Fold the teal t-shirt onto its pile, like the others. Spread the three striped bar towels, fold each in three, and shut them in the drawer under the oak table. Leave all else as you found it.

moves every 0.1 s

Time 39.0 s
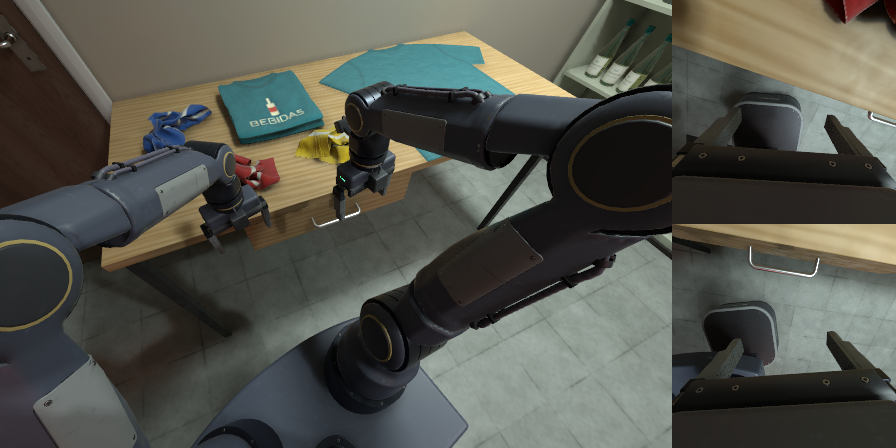C555 R513617348500600500580500560110e554530287 L445635338500600500580500560110e436541268 E463555

R500499499 L500499499
R500498499 L500498499
R500494499e500495500 L500494499e500495500
R500488499e500489500 L500489499e500489500
R499483499e500482501 L500483499e500483500
R499479499e500480501 L500479499e500480500
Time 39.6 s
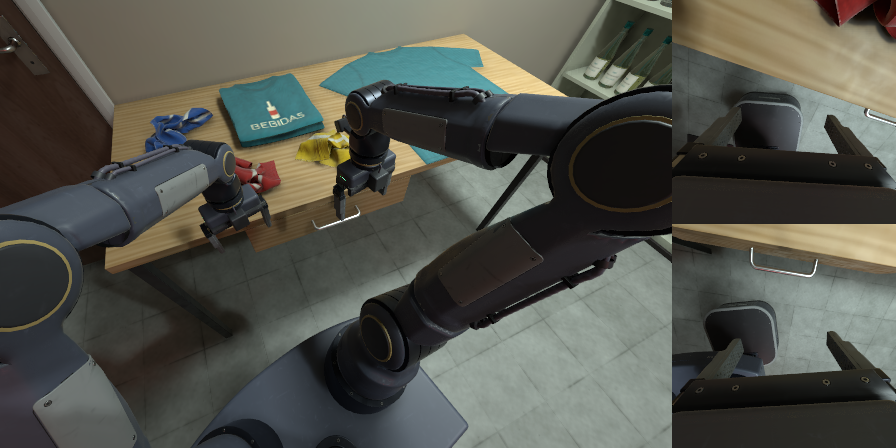C555 R513617348500600500580500560110e554531287 L445635338500600500580500560110e436541268 E463555

R500475498e500479499 L500474499e500478499
R500473498e501479498 L500473499e500477498
R500474498e501479499 L500474499e500478499
R500478499e500479501 L500479499e500479500
R500479499e499478501 L500479499e500479500
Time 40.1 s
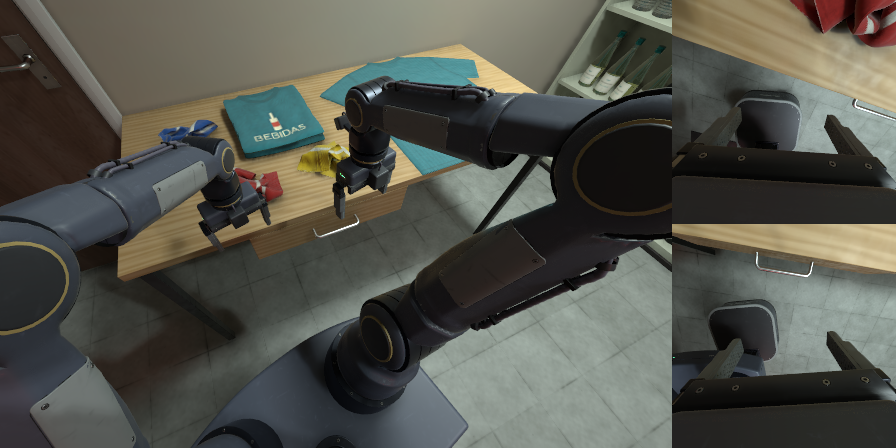C555 R513615348500600500580500560110e554531286 L445633338500600500580500560110e436541268 E463555

R500478499e499478501 L500478498e499478500
R500477499e500478500 L499477498e499478500
R500478499e500478501 L499478498e500478500
R500478499e500478500 L500478499e500478500
R500479498e499479501 L500479499e500479501
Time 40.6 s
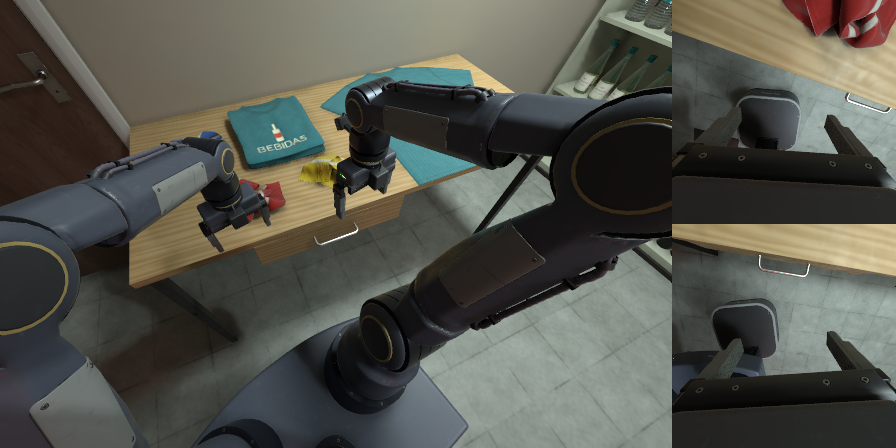C555 R513616348500600500580500560110e554531287 L445634338500600500580500560110e436541268 E463555

R499477498e500478500 L500477499e500478500
R499477498e500478500 L500477499e500478500
R500477499e500479500 L500477499e500479500
R500479499e500479501 L500479499e500479500
R500478499e500478500 L500478498e500478500
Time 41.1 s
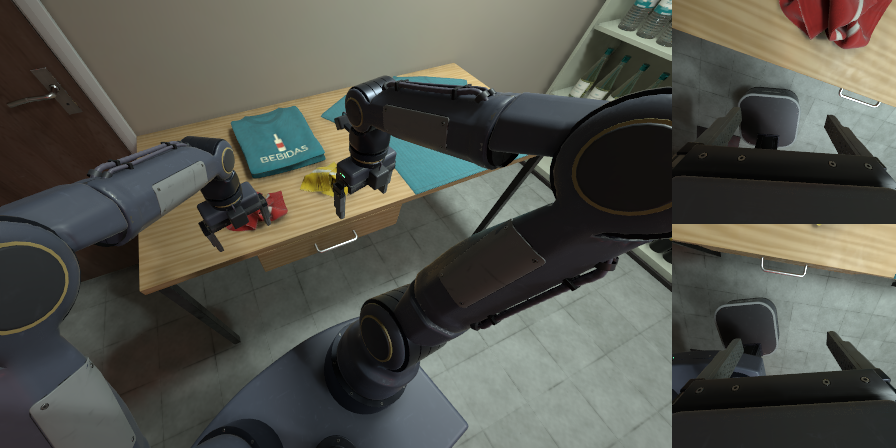C555 R513615348500600500580500560110e554531286 L445633338500600500580500560110e436541268 E463555

R500479498e499478501 L500479498e500478501
R500477499e500477500 L500477499e500478500
R500478499e500478501 L499478499e500479501
R500477499e500478500 L499478499e500478500
R500479498e499478501 L500480498e500479501
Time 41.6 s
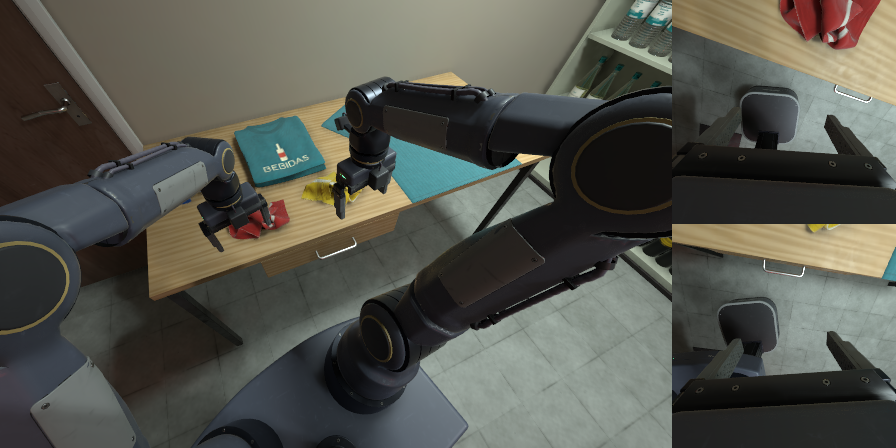C555 R513616348500600500580500560110e554531286 L445634338500600500580500560110e436541268 E463555

R499483498e499478502 L500484498e500480502
R499490498e499484502 L500489499e500486502
R500495499
R500498499
hold
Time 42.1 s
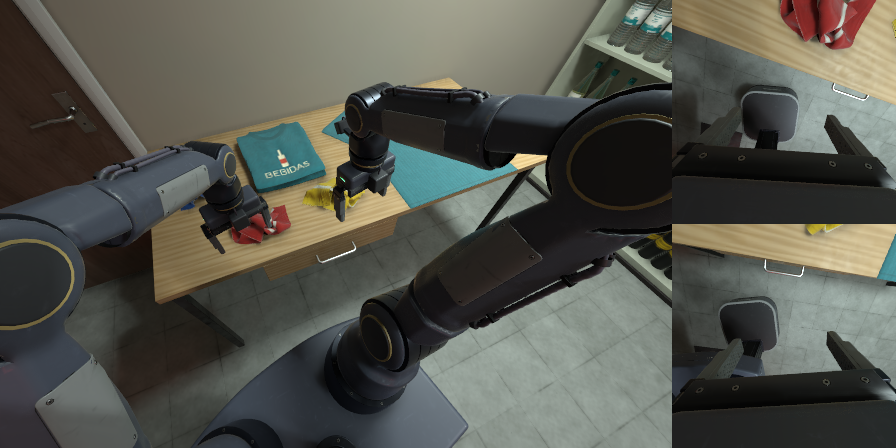C555 R513618348500600500580500560110e554530287 L445636338500600500580500560110e436541269 E463555

hold
hold
E501500
E513500
E538500
E571499
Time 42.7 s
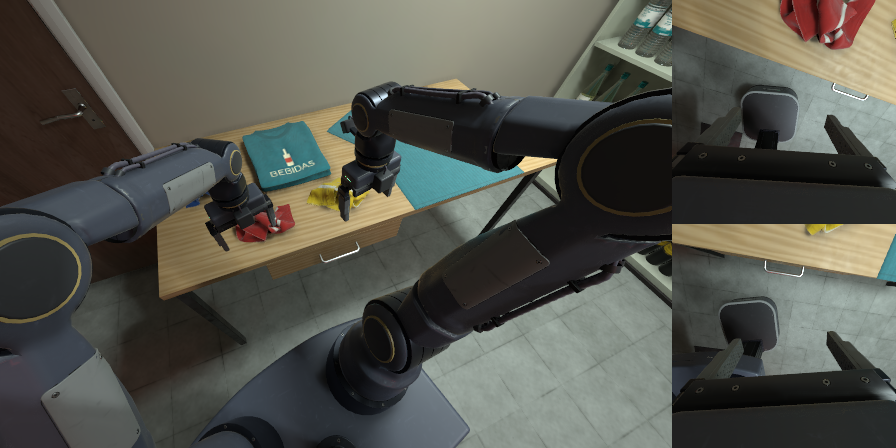C555 R518617347500600500583500556110e556530285 L450635340500600500583500556110e437541271 E466555

E605499
E632499
E650499
E657499
E651499
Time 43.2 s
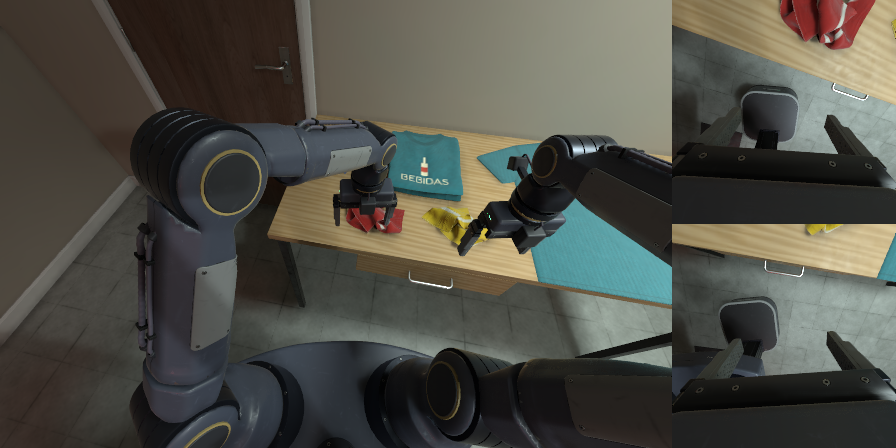C554 R583617312500600500600500495110e576531239 L524635348500600500600500495110e473541300 E503555

E634499
E606499
E571500
hold
hold
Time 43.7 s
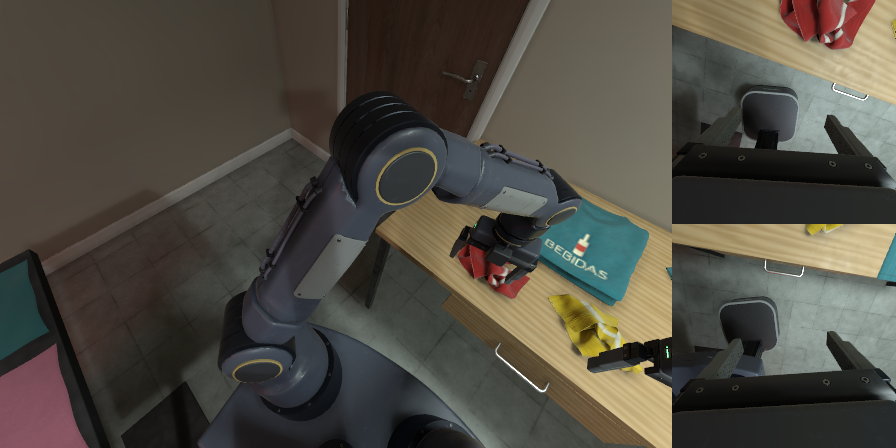C554 R612617258500600500584500445110e569531199 L580635319500600500584500445110e511542304 E533554

hold
hold
hold
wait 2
B502500497
B507499489
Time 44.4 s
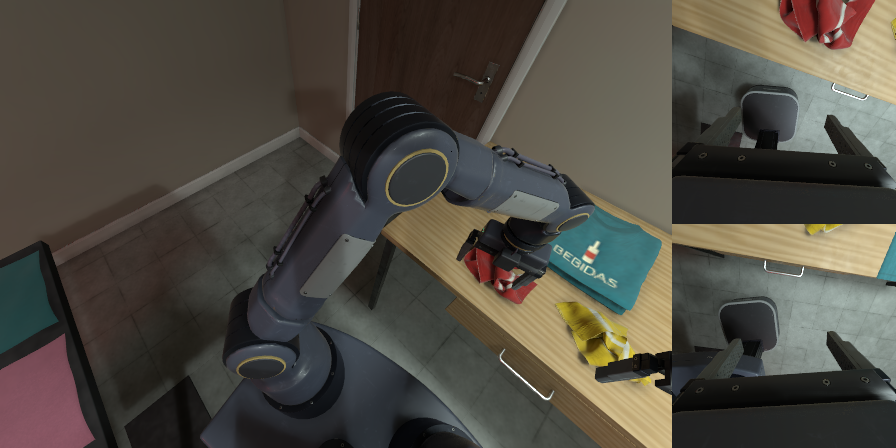C554 R613617256500600500582500443110e568531198 L582635317500600500582500443110e512542304 E534554

B514497477
B522495465
B529493453
B535491444
B539490435
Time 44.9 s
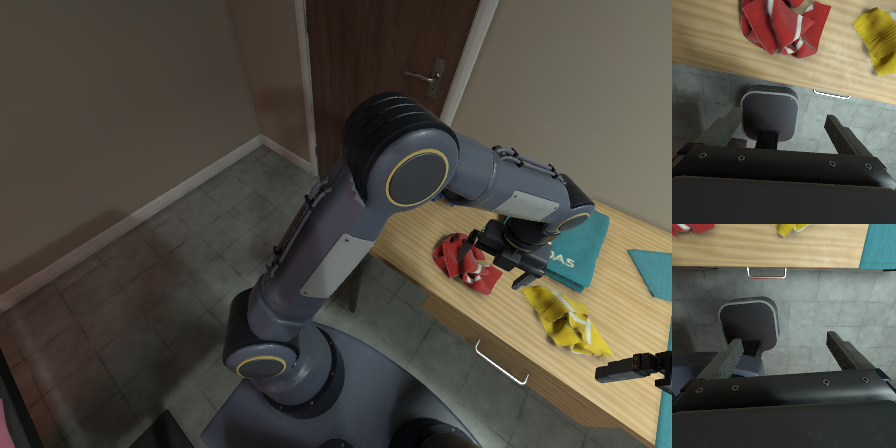C554 R613617256500600500582500443110e568531198 L582635317500600500582500443110e510542302 E534554

B543489429
B546488424
B549486419
B549486418
B551486417
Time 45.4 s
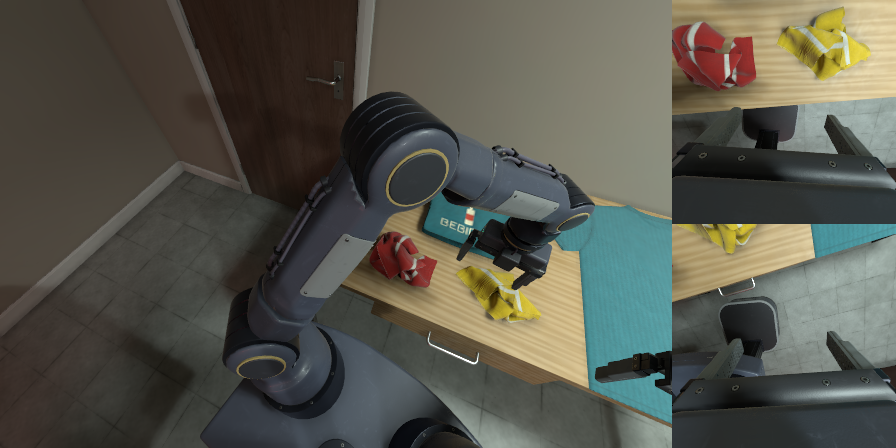C554 R613617256500600500582500443110e567531198 L581635317500600500582500443110e509542302 E534554

B549487420
B548488422
B543489429
B539490436
B534491443
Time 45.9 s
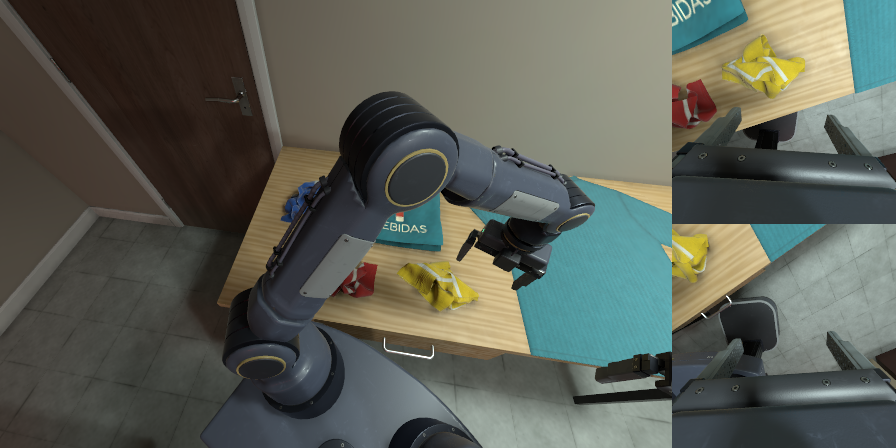C554 R612617256500600500582500443110e567531197 L581635317500600500582500443110e510541302 E534554

B529493452
B521495465
B515497475
B507498488
hold
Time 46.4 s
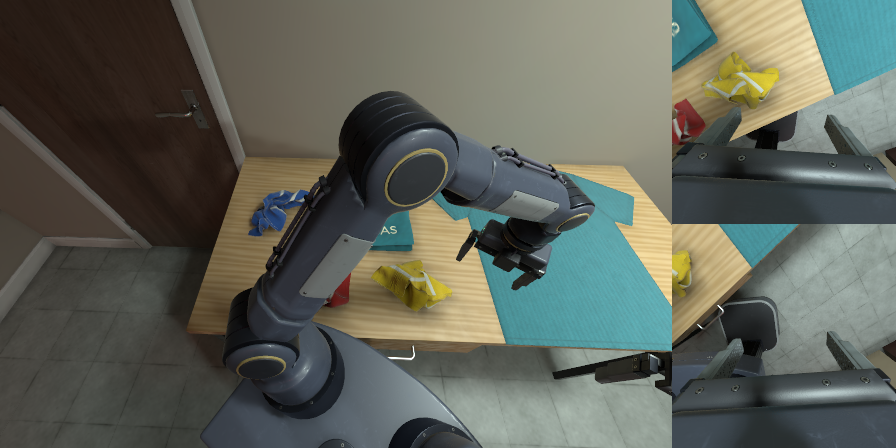C554 R612617255500600500582500443110e567531197 L581635317500600500582500443110e512541303 E534554

hold
hold
hold
hold
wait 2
R498498500 L499498500
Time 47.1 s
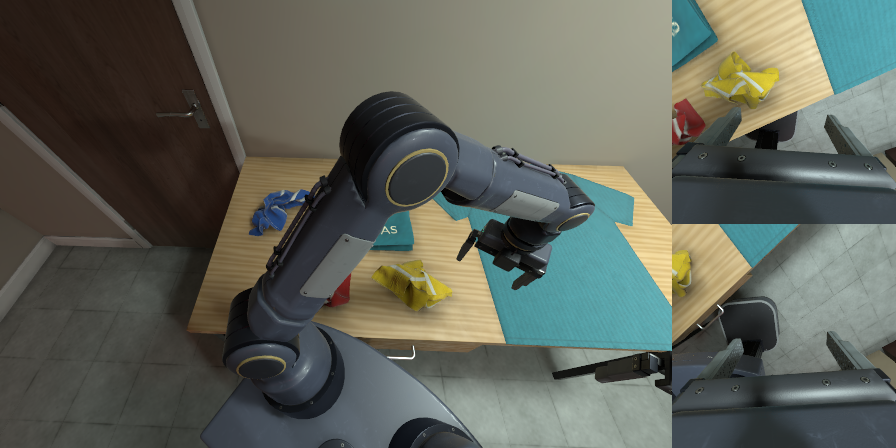C554 R613617256500600500582500443110e568531198 L581635317500600500582500443110e513542304 E534554

R499493500e500493500 L499493500e500494500
R499485500e501485501 L498485500e500486500
R499480499e501480501 L498480499e500480500
R498482499e501482501 L498483499e501482500
R498489500e501489501 L499490500e501490500
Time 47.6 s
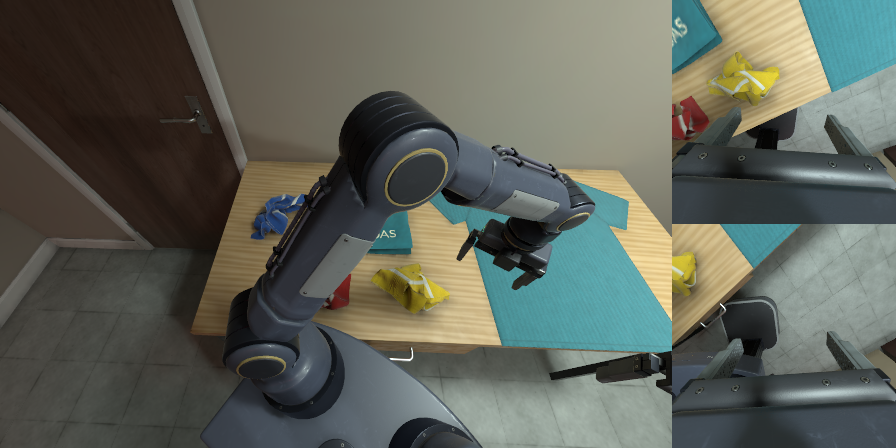C554 R613617256500600500582500443110e568531198 L581635317500600500582500443110e513541303 E534554

hold
L499499500
hold
hold
hold
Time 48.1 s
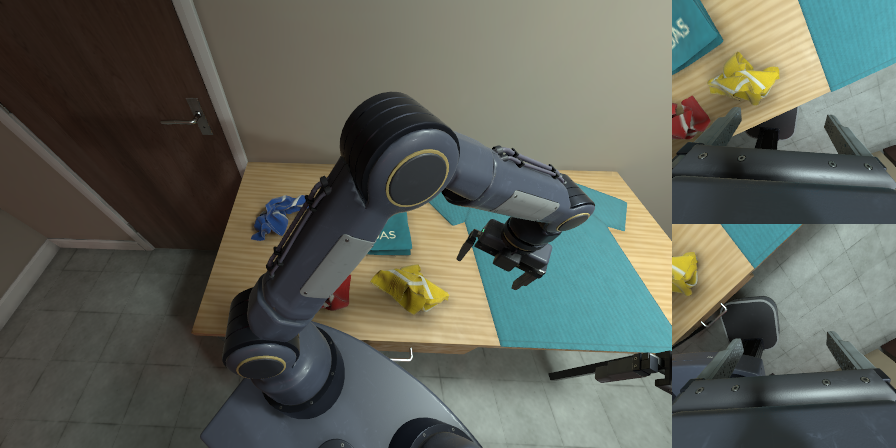C554 R613617256500600500582500443110e568531198 L581635317500600500582500443110e513542303 E534554

B502499496
B507497487
B513494474
B520491462
B526488451
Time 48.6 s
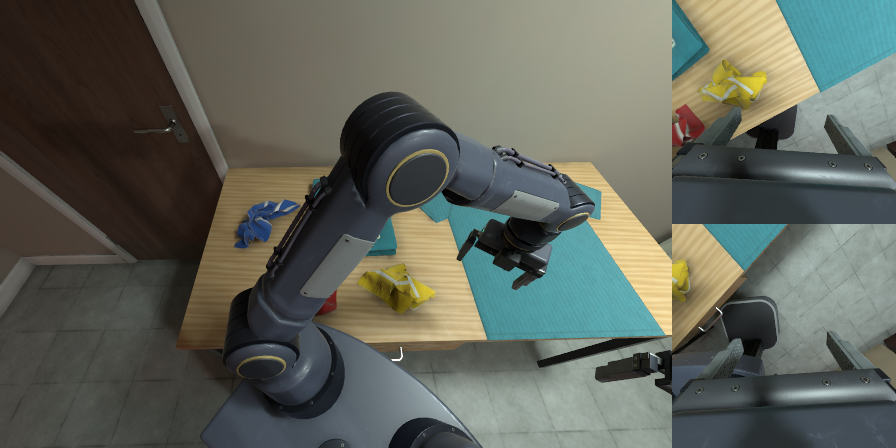C554 R613617256500600500582500443110e568531198 L582635317500600500582500443110e511542303 E534554

B531486440
B534484433
B538482426
B540480423
B542479417
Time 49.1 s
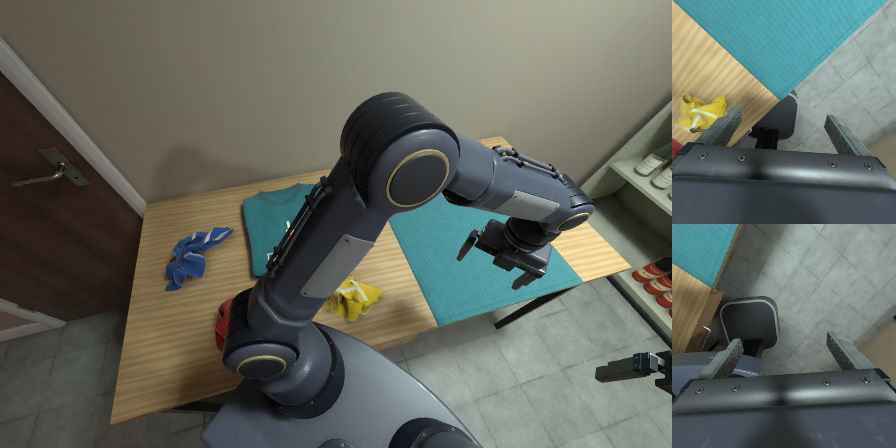C554 R613617256500600500582500443110e568531198 L582635317500600500582500443110e509542302 E534554

R500500499 B542479417
B541480419
B538481425
B535482430
B532484437
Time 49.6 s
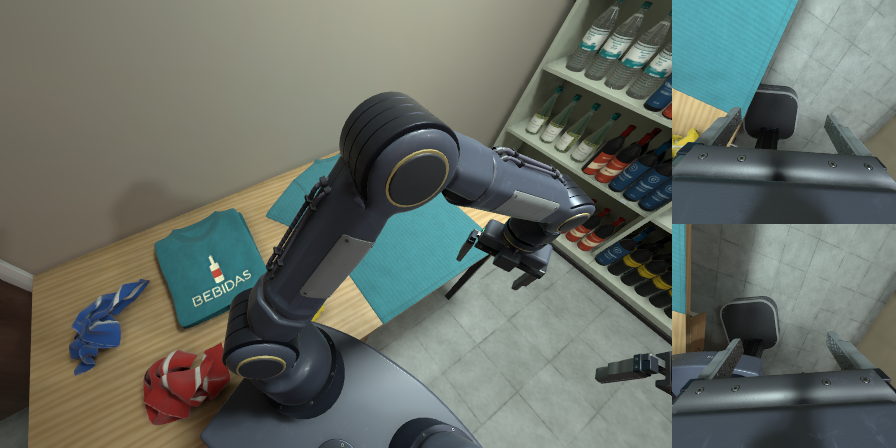C554 R612617256500600500582500443110e567531198 L581635317500600500582500443110e509541302 E534554

B528487445
B523490455
B518493467
B511495480
hold
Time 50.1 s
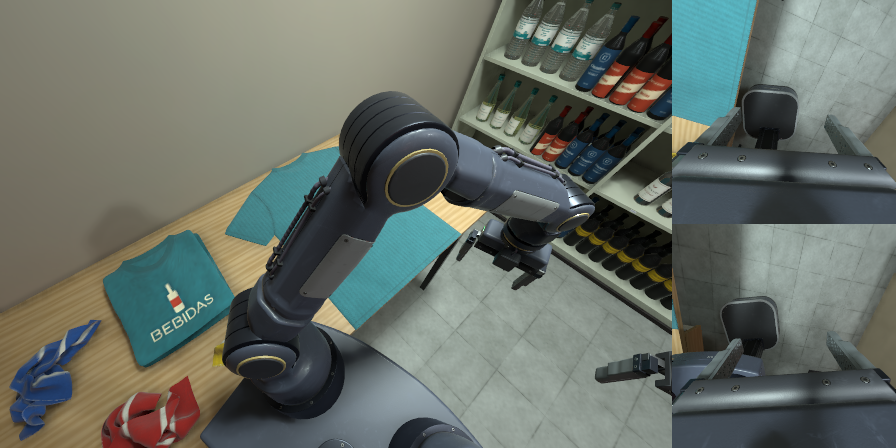C554 R612617256500600500582500443110e567531197 L581635317500600500582500443110e512541303 E534554

hold
hold
hold
hold
hold
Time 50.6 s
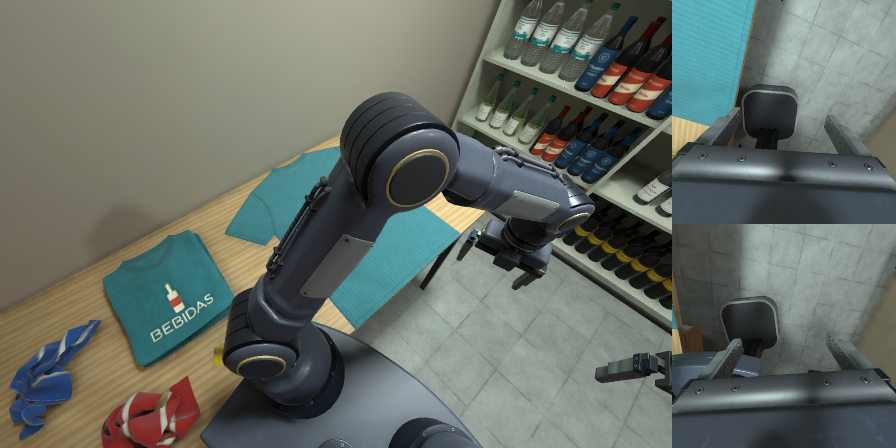C554 R613617256500600500582500443110e568531198 L581635317500600500582500443110e513542303 E534554

hold
R498499500 L497499500
R494499503500499500500 L491499505500499500500
R490500506500497500497 L483500511500497500497
R484500510500495500500 L473500517500495500500
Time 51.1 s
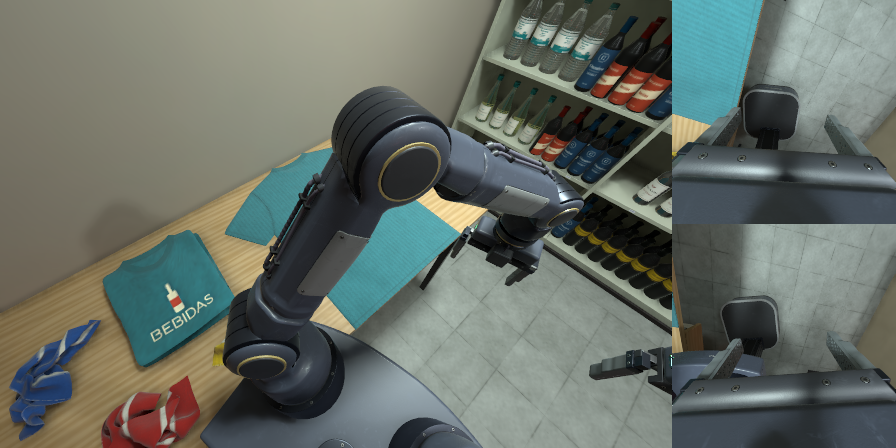C554 R610618257500600500584500446110e568531198 L577635320500600500584500446110e511541304 E534554

R479501513500493500495 L465500521500493500495
R476502516500492500500 L459500525500492500500
R475504517500492500496 L456500527500492500500
R474505517500492500500 L455501528500491500500
R473506517500491500500 L455502526500491500496
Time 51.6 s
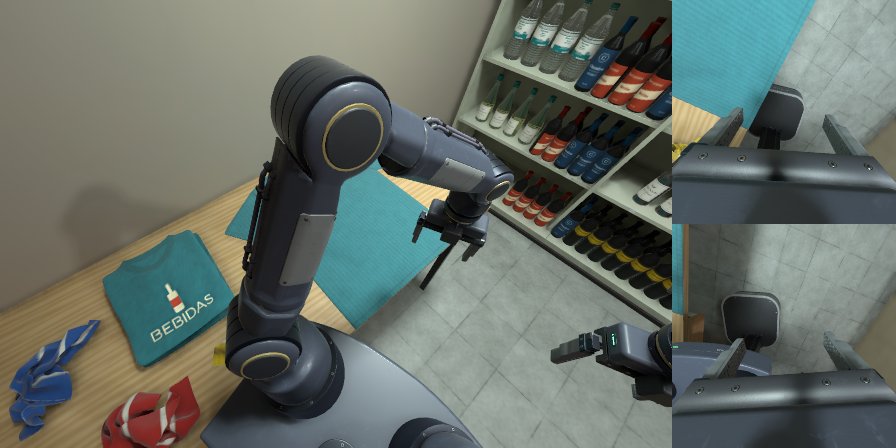C554 R599620266500600499591500458102e571531199 L557636333500600500591500458101e497535308 E534554

R473507517501491500500 L454503525500491500500
R474508517501491500496 L454503525500491500497
R474508516500491500500 L454503525500491500500
R474510516500491500500 L455503524500491500500
R475511516500491500500 L457504522500492501500
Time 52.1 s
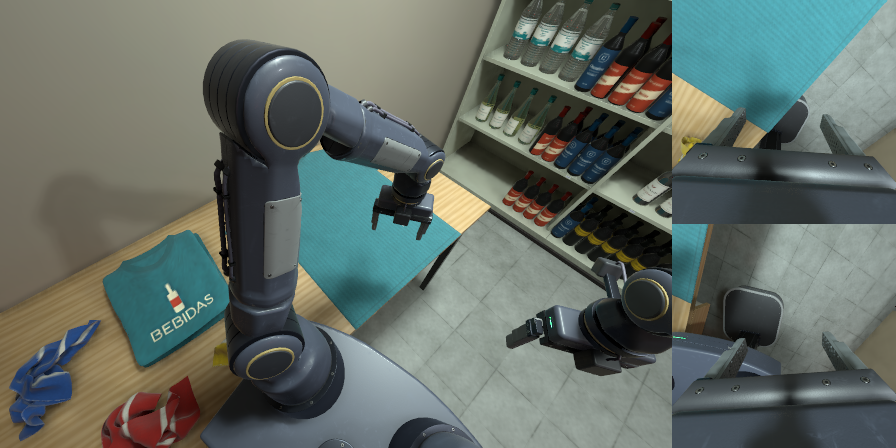C554 R586624275500600500596500473098e576531205 L534638346501600499596499474098e483533311 E534554

R475511515500491500495 L457504521501492501496
R475512515501491500500 L457505521501491500500
R474513515501491500500 L456505521500491500500
R475513515500492500500 L457506519500491500500
R476514515500492501496 L458506518500491500495
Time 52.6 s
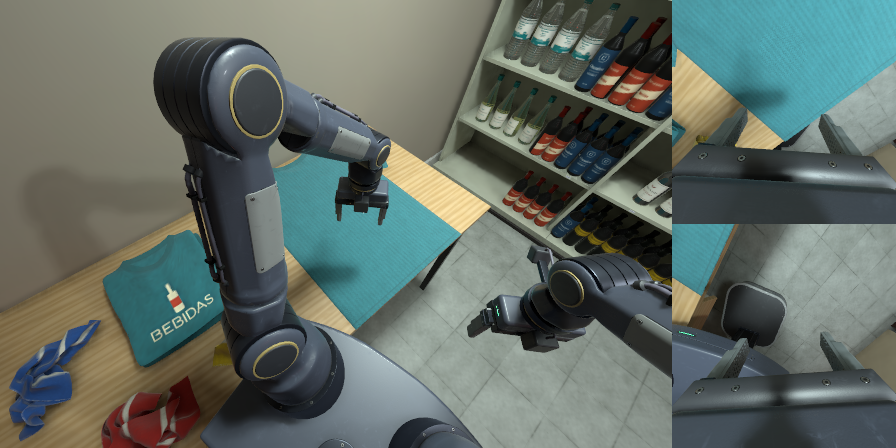C554 R573631283500600499599499489089e582531216 L512641357500600500599499489089e472532312 E534554

R476514515500491501500 L458506518500491500500
R475515514501491500500 L459506518500492501500
R476515514501491500500 L460507517500492501500
R476516513500491500496 L460508517501491500496
R476517514500491500500 L459508516501491500500
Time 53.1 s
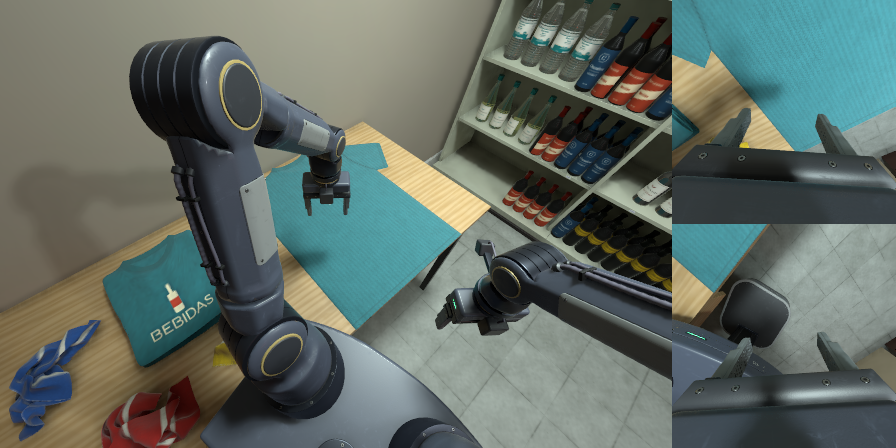C554 R561640290500600499600500505085e585532232 L491645366500600500600500504085e466533314 E534554

R475517514501491500497 L459508516500491500500
R476517514501492500500 L461508515500491500500
R477517513500492500500 L462509514500491500495
R477518513500491500500 L461509514500491501500
R477517513500491501494 L462509513500491501497
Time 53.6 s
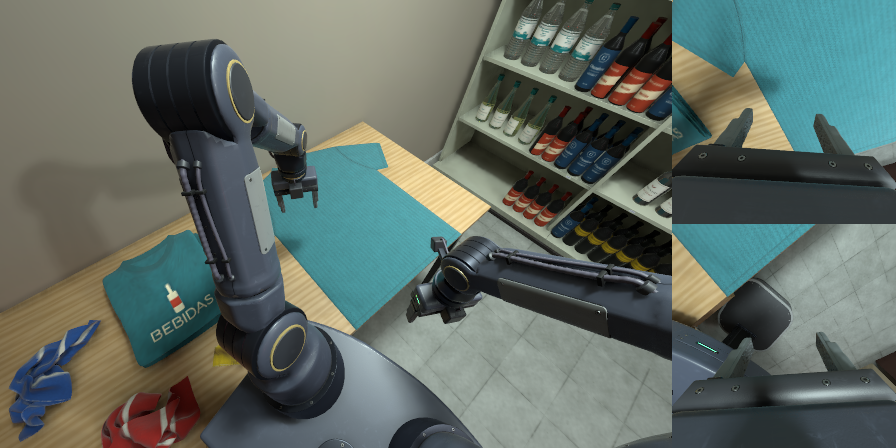C554 R549649298501600500598499520077e583536250 L471650374500600499598500520077e463536318 E534554

R476518512500491501500 L462510513501491500500
R476519512501490500496 L461513512501490500495
R477521511501490500500 L462516511500490500500
R477523511501490500496 L463519510500490500496
R476526510500489500500 L463524508500489500500
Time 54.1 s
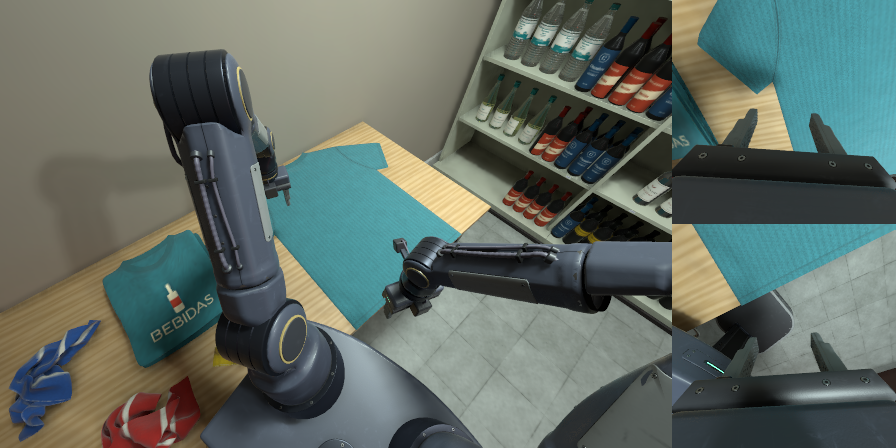C554 R537660304500600500593500537068e577543267 L451658381501600500593500537068e460541327 E534554

R475527509500489500496 L462527507501489501496
R476528508500490500500 L463529506501490501500
R476530508501490501496 L464531505500490500496
R476532508501489501500 L463533504500489500500
R477532507500489500496e479527528 L464534503500489500497
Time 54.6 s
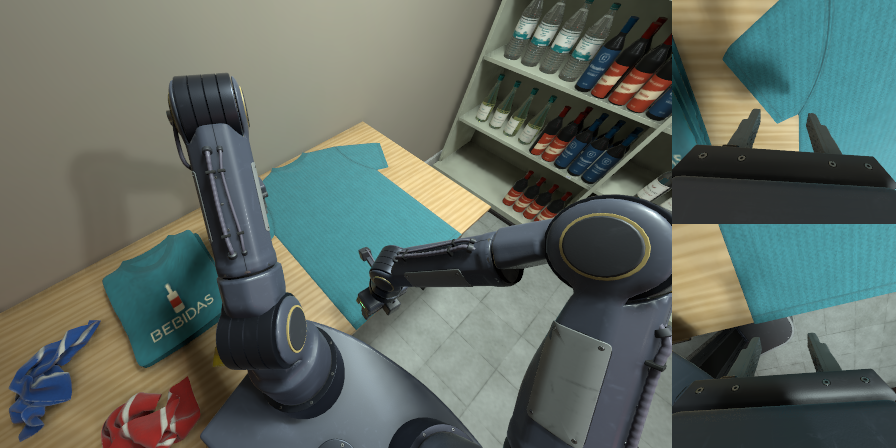C554 R524676309500600500584500554056e566554283 L432675384500600499584500554057e454553339 E534554

R479529506500491500500e481526524 L468531502501491500500
R481527505500492500500e482525521 L472528502501492500500
R484521504501493500500 L477522501501493501500
R489515503501495500500 L484515501500495501500
R495507501 L492507500
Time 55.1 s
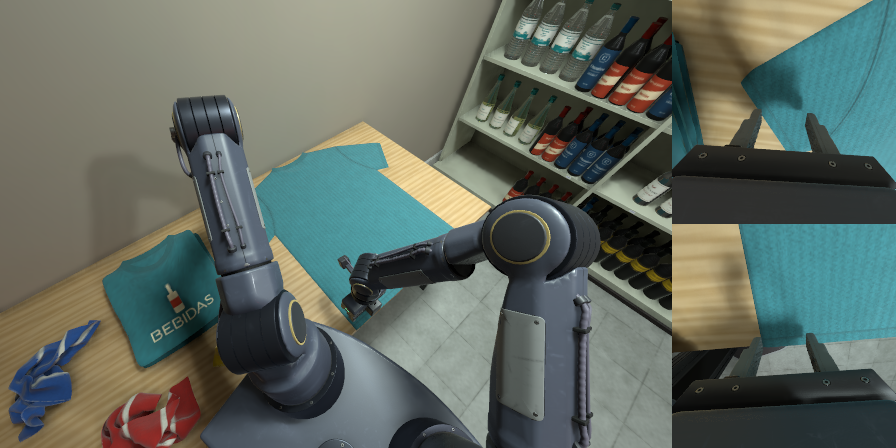C554 R516687312501600500577500564056e558564293 L420687385500600499577500564057e448565346 E534554

R499502500 L498502499500499500497
L500499499501500500497
hold
hold
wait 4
R500499498 L501498498
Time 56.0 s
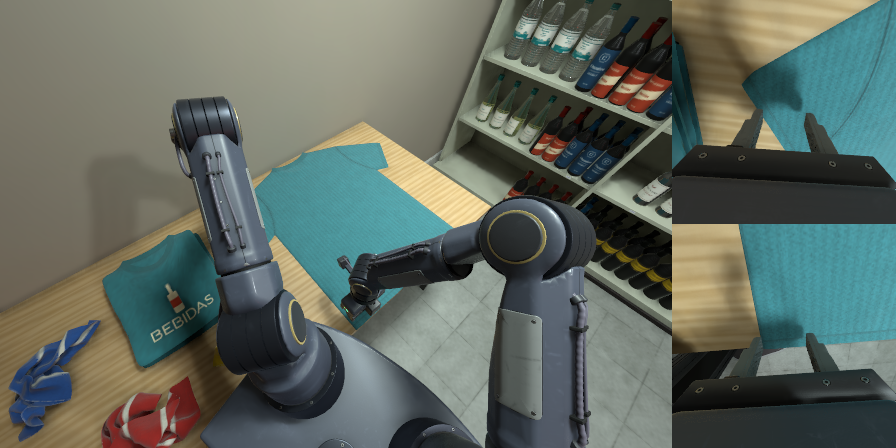C554 R516687312500600500577500564056e557565293 L420688385500600500577500564054e447566347 E534554

L501497497
R500499498
R501499498
hold
L500500499
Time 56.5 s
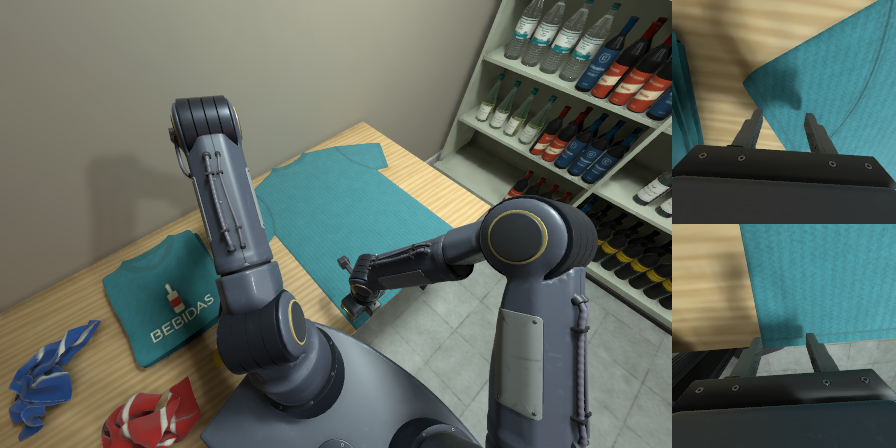C554 R516687312500600500577500564056e557565293 L420687384500600500577500564054e447565346 E534554

R500502499 L500502499
R500505499 L500504499
R500508499 L500507499
R500510499 L500510499
R500512499 L501512499
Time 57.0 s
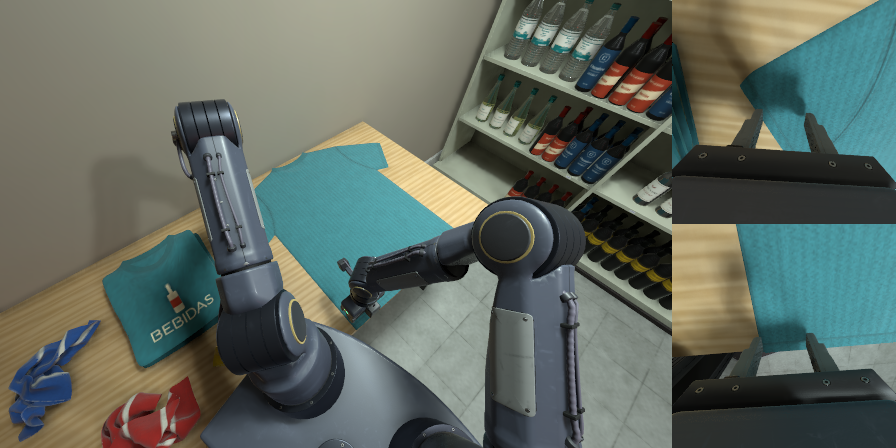C554 R516691312500600500577500564056e556567294 L420691384500600500577500564054e446568348 E534554

R501512499 L501512499
R501510499 L501509499
R501507499 L500506498
R500503499 L500502499
hold
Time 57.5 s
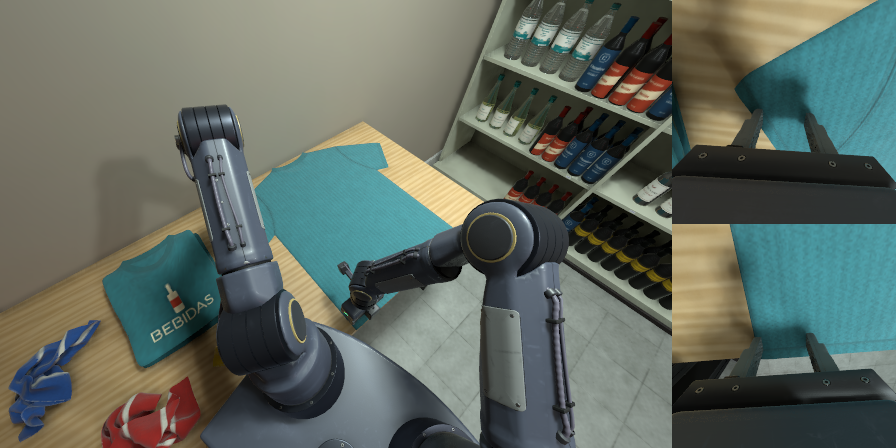C554 R516695312500600500577500564056e554570296 L420695384500600500577500564054e446571349 E534554

R500499499500500500497
hold
hold
R500499499500500500508
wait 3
R500501499 L500500499
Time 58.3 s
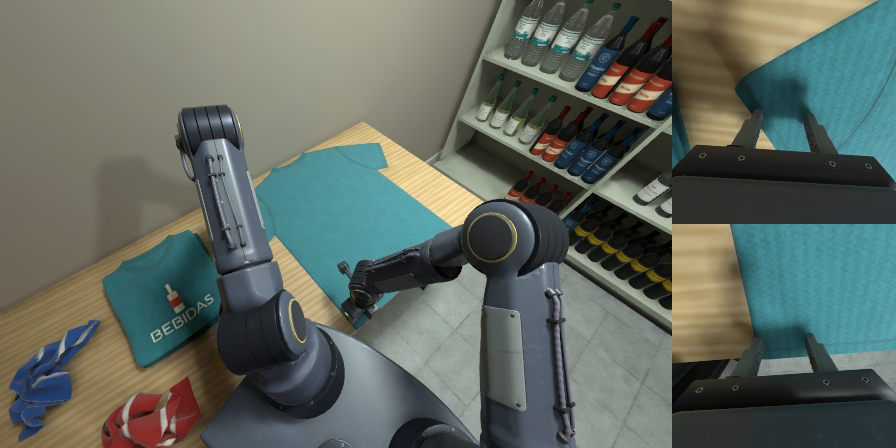C554 R516695312501600500577500564054e554570296 L420695385500600500577500564054e446571349 E534554

R500502499 L500501499
R501502499 L500502499
R501502498 L500502499
hold
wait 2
R500502498500500501494 L500502499500500500494
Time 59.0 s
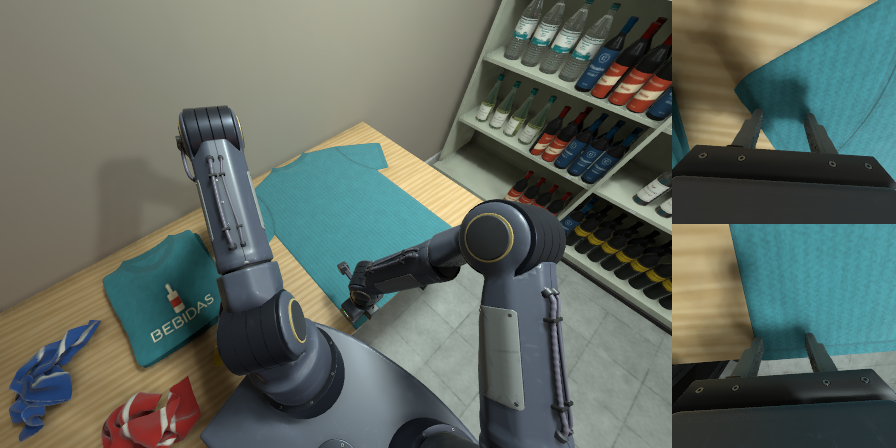C554 R516696312501600500577500564054e554570296 L420696385500600500577500564054e445571350 E534554

hold
R500501498500500500494
hold
hold
hold
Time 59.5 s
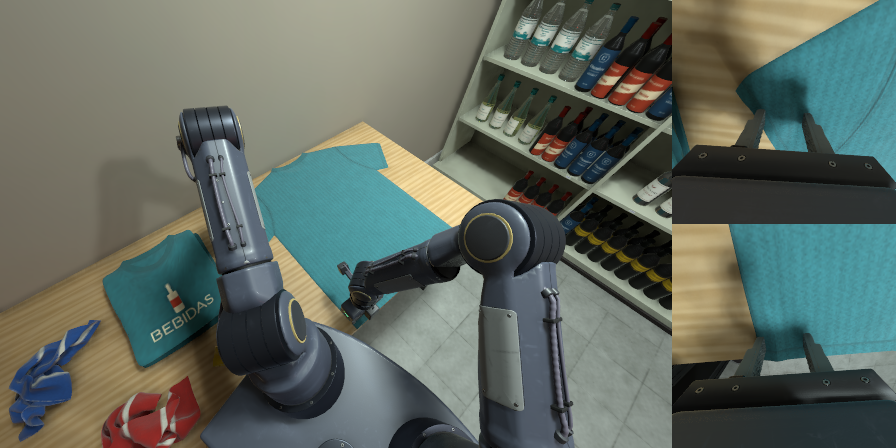C554 R516696312501600500577499564048e553570296 L420696385500600500577500564048e445572350 E534554

R500502499500500501493 L500502498500500500493
hold
R500501498499500500493
hold
hold
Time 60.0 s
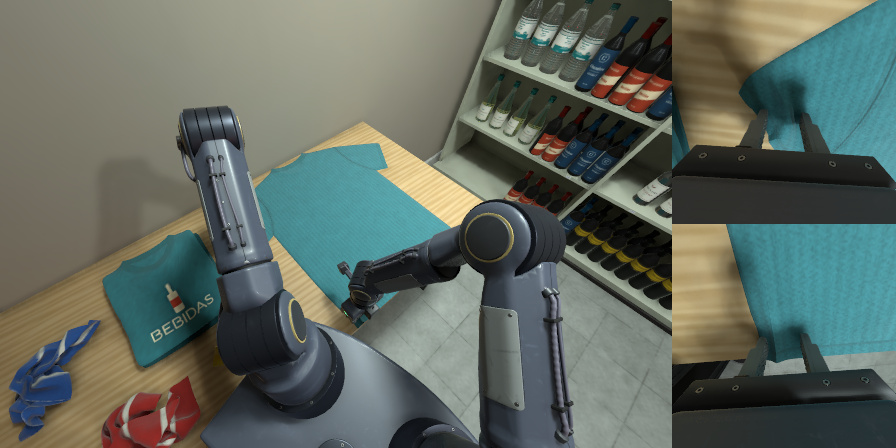C554 R516696312501600500577500564042e554570296 L419696385500600500577500564042e445572350 E534554

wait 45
R500502498500500501492 L501502498500500500493
hold
hold
hold
hold
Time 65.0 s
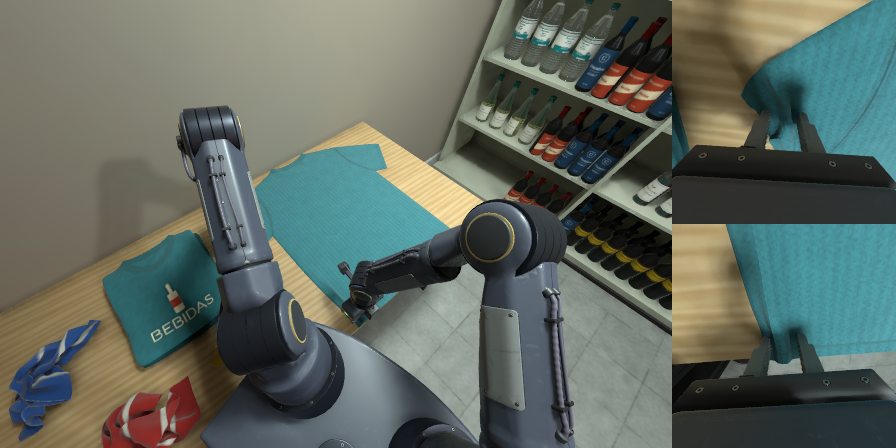C554 R516696312500600500577500564034e554570296 L420696385500600500577500564035e446571350 E534554

hold
R500502498500500500493 L500502498500500500492
hold
hold
hold
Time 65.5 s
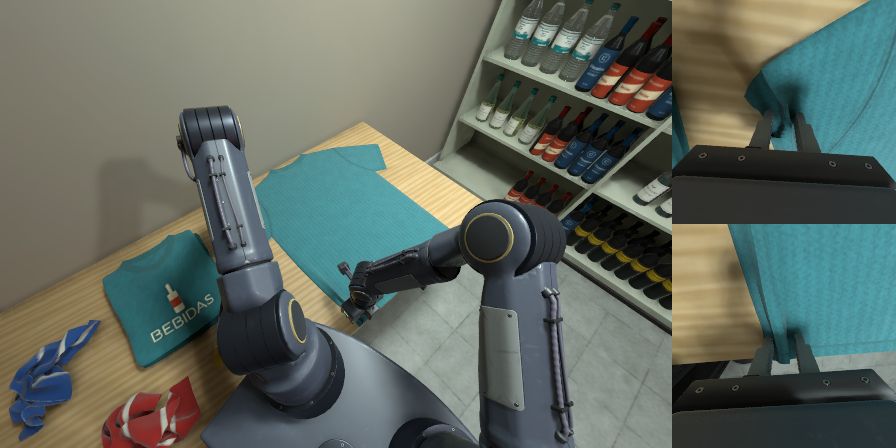C554 R516696312500600500577499564027e553570296 L420696385500600500577500564027e446571350 E534554

R500502498500500500493 L501502498500500500493
hold
hold
hold
R500502498499499501493 L501502498500500499493
hold
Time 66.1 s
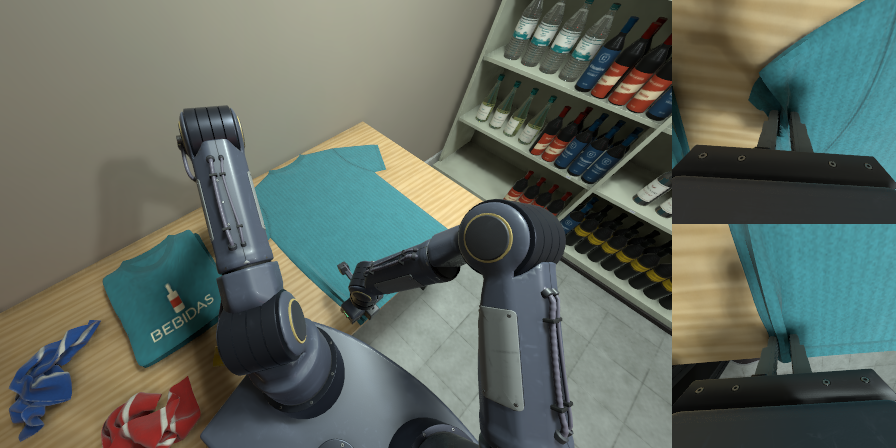C554 R516696312500600500577500564014e554570296 L420695385500600500577500564014e446571350 E534554

R500502499500500500500
hold
R500502498500500500493 L500502498500500500493
R500502498500500500493 L500502498500500500493
hold
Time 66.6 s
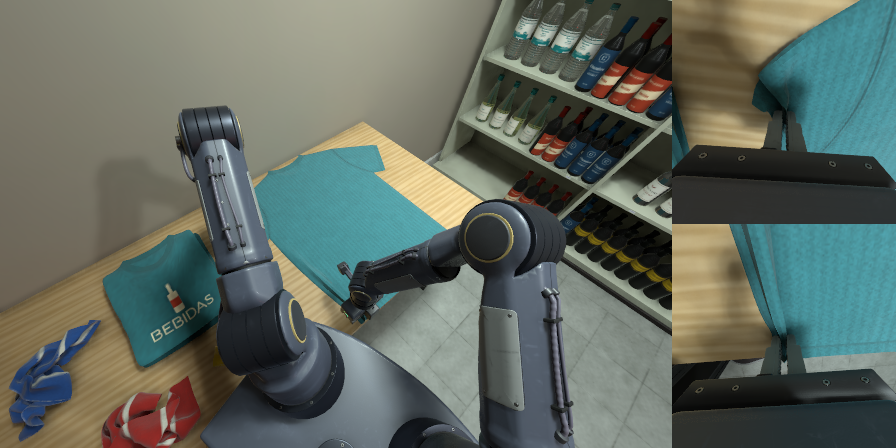C554 R516696312500600500577499564007e553570296 L420695385500600500577500564005e445571350 E534554

hold
hold
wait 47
R501499498499500501500 L501496498
R501497499 L501489499
R501494499500500501495 L503479500500500501495
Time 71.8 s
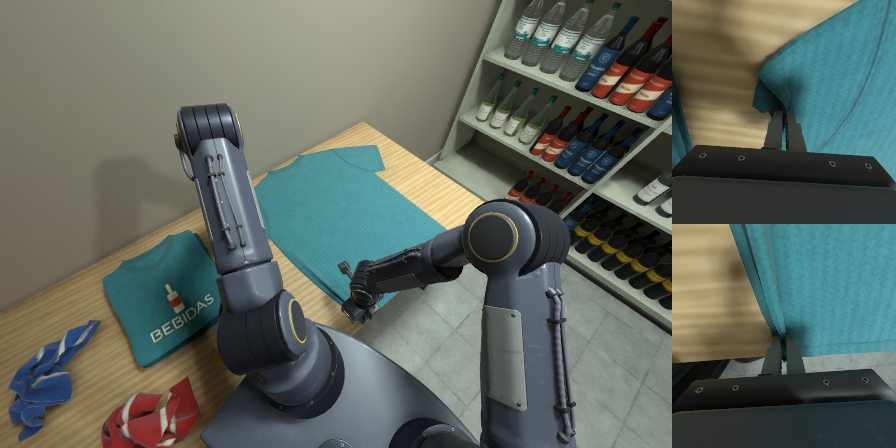C554 R516695312500600500577500564005e555570296 L420693385500600500576500564005e446570349 E534554

R501491500500500501500 L504472502501500501500
R502488500 L507467504
R503489501499500501500 L508467505
R504489502498500502500 L512467508501501501500
R505489502498500502500 L515468511502500501500
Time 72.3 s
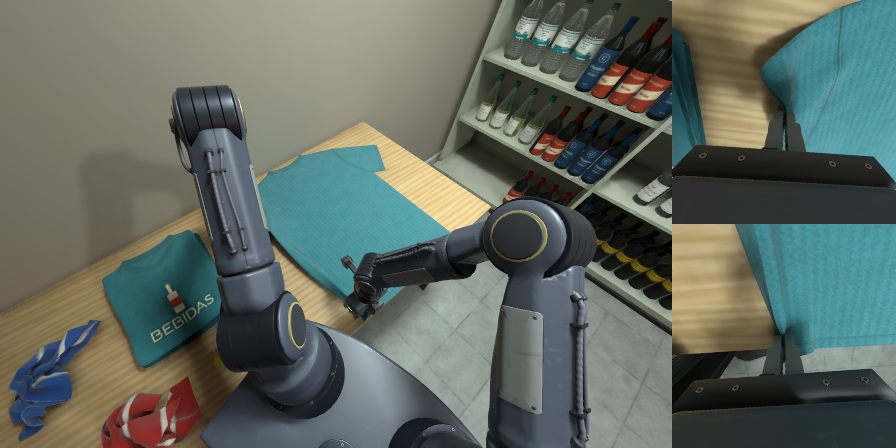C554 R518689313497600498577503564003e560568294 L424677388499600502577500564003e451559343 E534554

R506490503498500502500 L518470514502500502500
R506490503498500503500 L519472515502500502500
R507491505497500504500 L521475517502500502500
R507492505497500504500 L522478517502500502500
R507493505497500503500 L524481519503500502500
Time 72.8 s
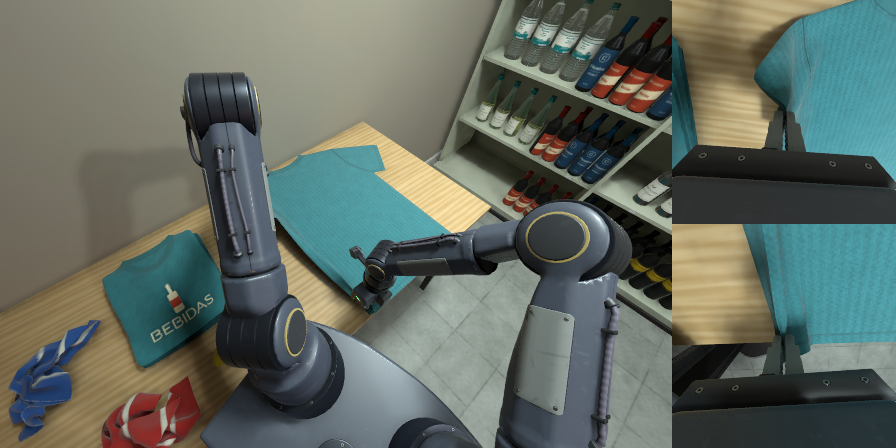C554 R521685316492599493576511564003e570568293 L435664397495600505577500564003e459553340 E534554

R507493505497500503500 L525483520503500502500
R508494505497500504500 L527486521503500502500
R509495505497500505500 L527489521503500502500
R509496506497500504500 L528492521503500502500
R508498506497500504500 L528495521503500502500
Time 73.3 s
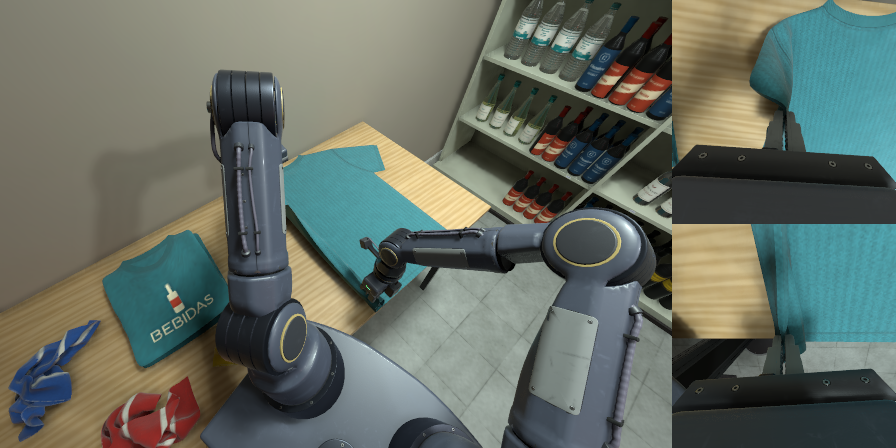C554 R525682319485598488575519563003e579571292 L448658408492599510577500564003e468553341 E534554

R508499506496500504500 L528499522503500502500
R509500505496500504500 L528502522503500503500
R509500506497500504500 L528505522503501503500
R509500505497500504500 L528507522504501502500
R508501505497500504500 L526511520504500502500
